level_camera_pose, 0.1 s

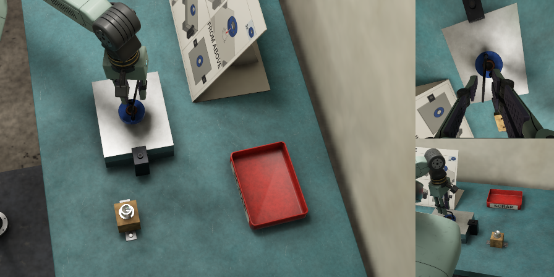R -111 1327 764, 7 100 0, -100 7 6, 26. Base. Camera 1443, 4 90 44, 100 -4 0
R472832441507600500400507506026 B500500500

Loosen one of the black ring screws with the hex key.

R472830441504600499400504506026
